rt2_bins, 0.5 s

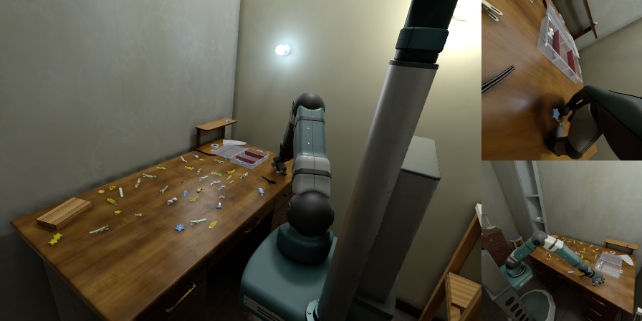R 376 -593 748, -19 -29 -94, 79 -61 4, 13, tips 17 27 106, 17 67 108, 6 43 74. Base. Camera -67 573 1342, 47 -79 -41, -84 -54 8

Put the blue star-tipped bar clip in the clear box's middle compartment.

0 128 128 128 128 128 128 246 128 132 128 129 121 128 128 128 128 128 128 128
